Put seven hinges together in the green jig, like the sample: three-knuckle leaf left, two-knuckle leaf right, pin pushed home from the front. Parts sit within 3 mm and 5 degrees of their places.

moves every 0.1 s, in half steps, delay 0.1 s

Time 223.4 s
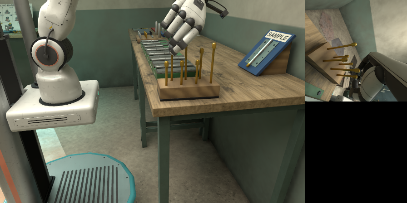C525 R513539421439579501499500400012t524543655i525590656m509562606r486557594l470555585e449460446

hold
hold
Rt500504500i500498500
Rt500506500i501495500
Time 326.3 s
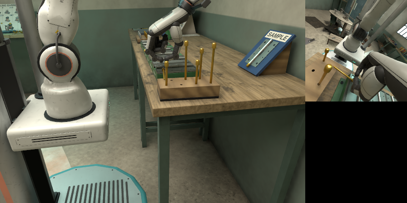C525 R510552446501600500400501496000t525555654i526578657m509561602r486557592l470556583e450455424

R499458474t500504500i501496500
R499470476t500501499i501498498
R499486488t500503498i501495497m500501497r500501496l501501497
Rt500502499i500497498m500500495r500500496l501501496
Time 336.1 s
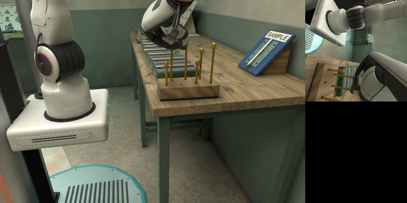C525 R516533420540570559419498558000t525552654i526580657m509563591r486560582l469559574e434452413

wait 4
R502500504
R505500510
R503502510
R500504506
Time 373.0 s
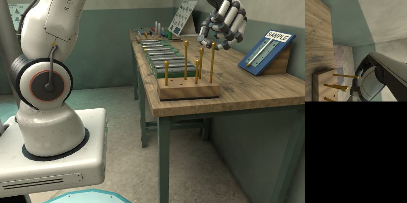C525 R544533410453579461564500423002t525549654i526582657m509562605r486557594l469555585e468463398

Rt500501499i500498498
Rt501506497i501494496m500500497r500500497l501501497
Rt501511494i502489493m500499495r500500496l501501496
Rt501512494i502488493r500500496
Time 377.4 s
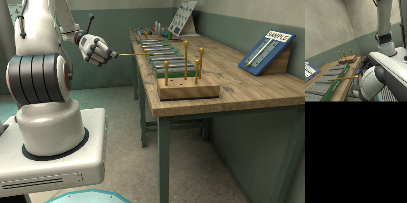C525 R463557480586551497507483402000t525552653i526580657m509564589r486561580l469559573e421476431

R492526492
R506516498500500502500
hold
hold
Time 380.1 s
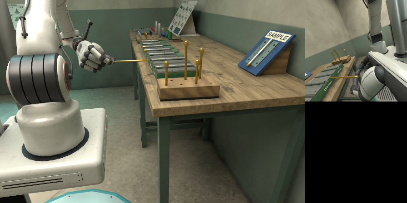C525 R459562479586550489497483401000t526551654i526579656m509564589r486561580l469559573e420481436

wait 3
R500498498500496500500
R500498498500490500500
R500498498500488500500
R502500496500488500500
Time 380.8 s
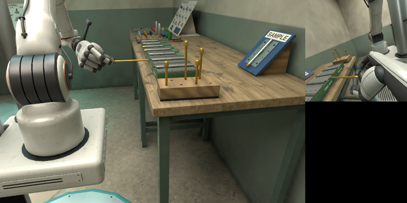C525 R459562479586550493502483401000t526551654i526579656m509564589r486561580l469559573e419479434

R502498496500490500500
R500498498500490502500
hold
R502500498500498500500
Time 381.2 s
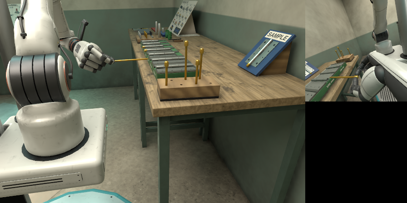C525 R458562479586551500510483402000t526551654i526579656m509564589r486561580l469559573e418477432

hold
hold
hold
hold
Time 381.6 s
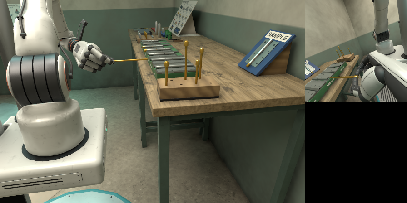C525 R458562479586551500510483402000t526551654i526579656m509564589r486561580l469559573e418477431

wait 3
R506500502
R512502505
R516504505t501511495
R516504503500498500500
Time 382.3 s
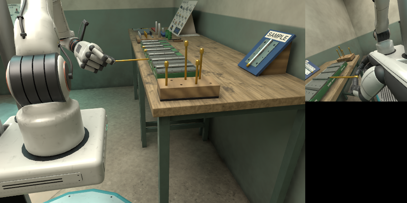C525 R460562480586551500510483402000t526551654i526579656m509564589r486561580l469559573e418477432

R514504501
R514506497
R514506495
R514506495
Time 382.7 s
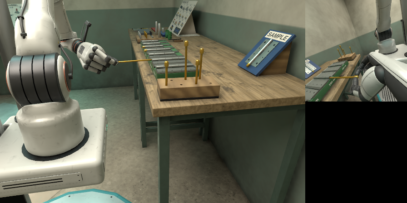C525 R463563480586550500511483402000t526551654i526579656m509564589r486561580l469559573e419478432

R514502497
R514500501
hold
R512500503500500502500
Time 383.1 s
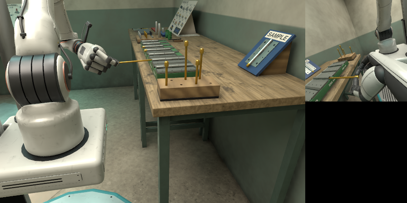C525 R464564479586550500510483402000t525551653i526579656m509564589r486561580l469559573e420478432

hold
R512500501
hold
R506500500
R498500500
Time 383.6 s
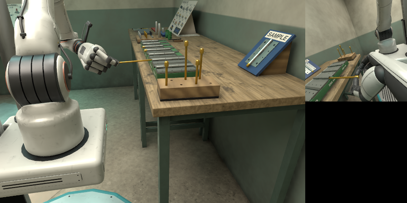C525 R464564479586551500510483402000t524551653i526579656m509564589r486561580l469559573e420477432

R492500498
R486500497
R484496497
R486492497
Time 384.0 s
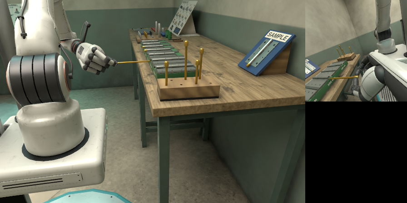C525 R461564479586551500510483402000t525551653i526579656m509564589r486561580l469559573e419478432

R490490497
R492490496
hold
hold
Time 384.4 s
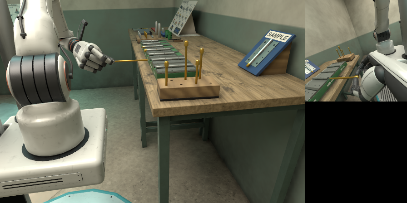C525 R459562479586551500511483402000t525551653i526579656m509564589r486561580l469559573e418477431

hold
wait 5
R506500502500500498500
R510502505500502498500
R512504505502504498500
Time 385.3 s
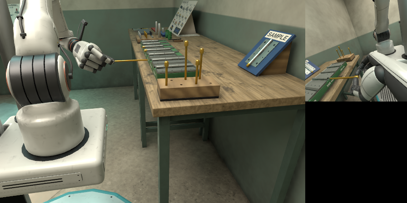C525 R459562479586551500510483402000t525551653i526579656m509564589r486561580l469559573e418477431

R512504505502502496500
R512504503
R512504499500502498500
R514504497
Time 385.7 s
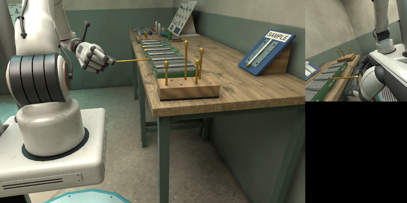C525 R461563480587549499508483402000t525551653i526579656m509564589r486561580l469559573e419479433

R514504497500500500500
R512504495
R510504497
R510502499
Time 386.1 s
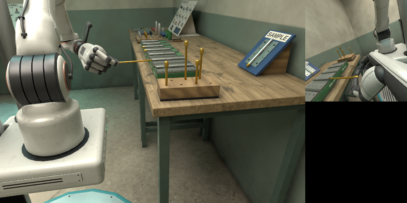C525 R464564479588548498508483402000t525551653i526579656m509564589r486561580l469559573e420479434

R510500499
R506498500
hold
hold
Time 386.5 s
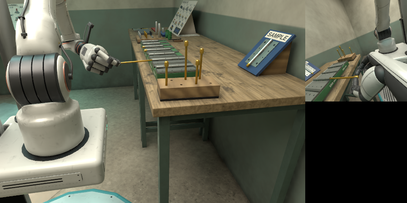C525 R465564479588548498508483402000t525551653i526579656m509564589r486561580l469559573e421479434

hold
R510498501
R518498503
R526498505
R532498504
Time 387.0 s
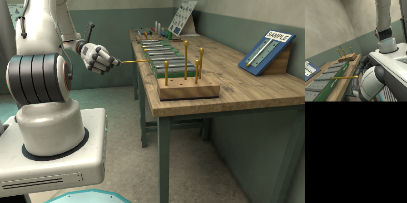C525 R467564480588548499508483402000t525551653i526579656m509564589r486561580l469559573e421479434

R538500504
R542500504
R546500505
R546500505
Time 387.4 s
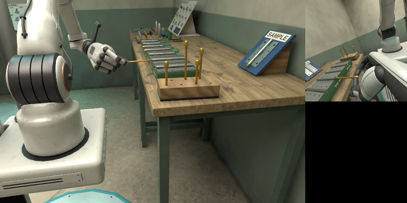C525 R475564481588548498507483402000t525551653i526579656m509564589r486561580l469559573e425479434

R546500505
R548500505
R550502505t501511497
R548502505
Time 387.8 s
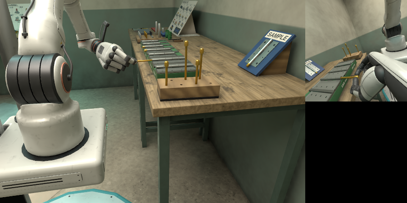C525 R484563482588548498508483402000t525551653i526579656m509564589r486561580l469559573e429479435

R544502505
R540502504
R532502502
R526502501t501508497i502490494
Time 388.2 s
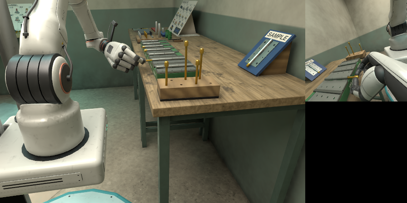C525 R493563484588548498507483402000t525551654i526579656m509564589r486561580l469559573e433479436

R516504499t500503499i500496498
R508504500t500499500i500501500
Rt500499500
Rt500498500i500502500
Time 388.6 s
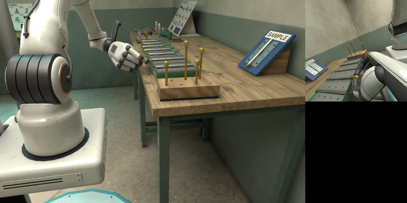C525 R496563484588548498507483402001t525550654i526579656m509564589r486561580l469559573e434480436

Rt500498500i500502500
Rt500498500i500502500
hold
Ri499503500m500499504r500499502l500499502
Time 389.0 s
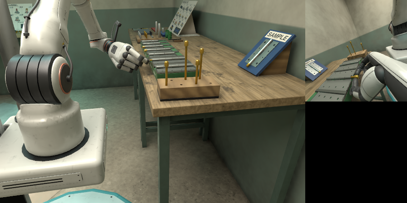C525 R497564484588548498508483402004t525548654i526582656m509564589r486561580l469559573e434480436

Rt499501500m500499508r500496505l500499504
R500500498t499500500i499504500m500499508r500497509l500498504
R490500499t499496501i499505500m500500509r500499506l501498508
R478500499t500496501m500502505r500500503
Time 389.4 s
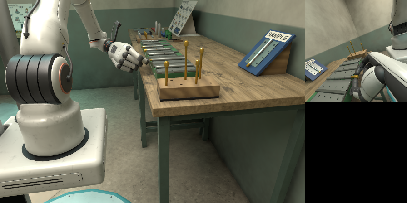C525 R496564484588548499508483402005t524547654i525585656m509563596r486557585l469558576e434480436

R472502508m500500503r500500503l501499505
R473506518i500501500m500500503
R484510529r500500503l501500502
R496512534m499500503r500500503l501500502
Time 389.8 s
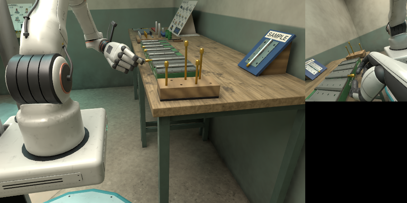C525 R491564486588548499508483402012t524543655i525590656m509563601r486557590l469556583e432481437

R509508524r500500503
R517502509m500499502
R520498503
R520498501
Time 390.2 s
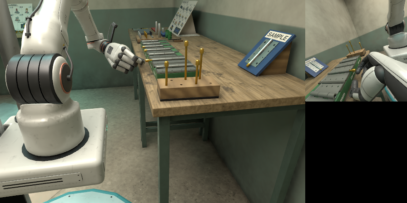C525 R492566491588548498507483402012t524543655i525590657m509562605r486557593l470556585e433485441

R516498501
R512498501
R512498501
R510498499
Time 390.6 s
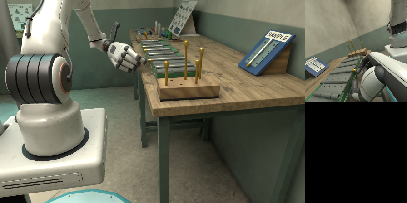C525 R494565492588548498507483402011t524543655i525590657m509562605r486557593l470556585e433485441

R498500498
R488502497
R488504497
hold
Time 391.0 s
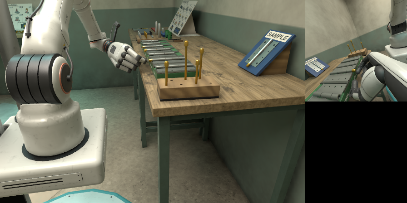C525 R494565491588548499508483402011t524543655i525590656m509562605r486557593l470556585e433485441

hold
hold
R503484486497498510500
R506464468491496521500
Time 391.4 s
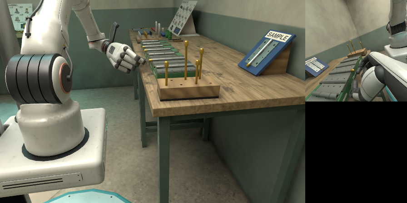C525 R493566491587549498508483402011t524543655i525590656m509562605r486557593l470556585e433485441

R519448449488492533500
R532442434482488543500
R544436421477486553500
R549436415475488558500
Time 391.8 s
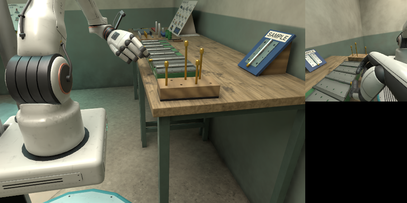C525 R497556479571570499521476405011t524543655i525590656m509562605r486557593l470556585e435470426

R555436413473486560500
R557440417473486560500
R559442416473486560500
R561444418473486558500
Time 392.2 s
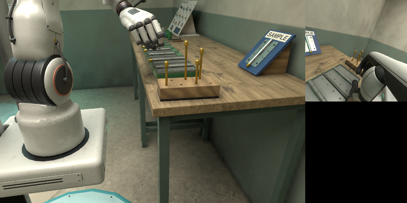C525 R506543460534594490544475414011t524543655i525590656m509562605r486557593l470556585e441458402

R561448418471486556500
R558454423473486554500
R558458423473486556500
R556462423475486554500
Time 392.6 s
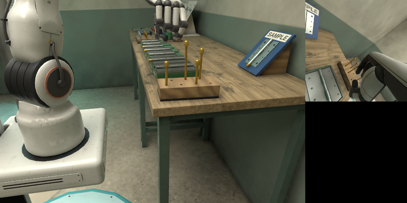C525 R517531440489595471566485426011t524543655i525590656m509562605r486557593l470556585e446456393

R552470429477488549500
R545480437478488543500
R535496450482490533500
R524506463487494523500
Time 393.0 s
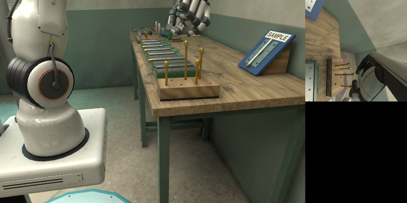C525 R524526426464583458574498433011t524543655i525590656m509562605r486557593l470556585e453457394

R511506481493496510500
hold
hold
hold
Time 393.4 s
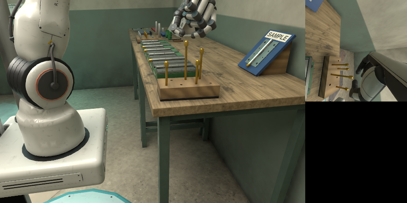C525 R526526422459579454576501435011t524543655i525590656m509562605r486557593l470556585e456458395

R502502500
hold
hold
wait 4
R498510500
